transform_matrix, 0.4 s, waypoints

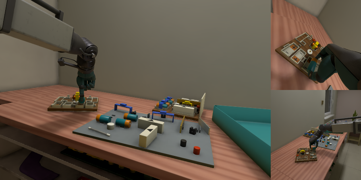R 718 -183 64, -1 0 -100, 95 32 -1, 23, tips 15 15 122, 14 76 123, 7 32 71, -8 28 64, -17 31 57. Base. Camera -6 -466 244, 98 7 -18, 8 -99 6
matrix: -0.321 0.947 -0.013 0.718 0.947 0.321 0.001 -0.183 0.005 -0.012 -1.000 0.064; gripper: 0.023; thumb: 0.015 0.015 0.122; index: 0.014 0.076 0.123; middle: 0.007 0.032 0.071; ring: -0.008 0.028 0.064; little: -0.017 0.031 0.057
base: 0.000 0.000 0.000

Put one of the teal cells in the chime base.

matrix: -0.263 0.965 -0.010 0.722 0.965 0.262 -0.004 -0.174 -0.002 -0.010 -1.000 0.058; gripper: 0.008; thumb: 0.016 0.033 0.119; index: 0.017 0.059 0.121; ring: -0.008 0.028 0.063; little: -0.017 0.031 0.058
